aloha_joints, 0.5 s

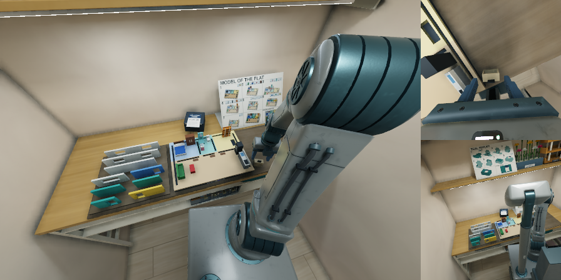R joints 16 7 -9 137 2 36 -13, 354 -130 76, 1 0 -100, -22 -97 0, 60. Torso joints 497. Base. Camera 0 144 645, 65 -6 -76, -9 -100 0
[0.276, 0.126, -0.152, 2.388, 0.041, 0.625, -0.234, 0.54, 0.497, 0.000, 0.000, 0.000]

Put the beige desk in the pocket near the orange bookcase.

[0.286, 0.201, -0.145, 2.416, 0.067, 0.525, -0.260, 0.54, 0.497, 0.000, 0.000, 0.000]
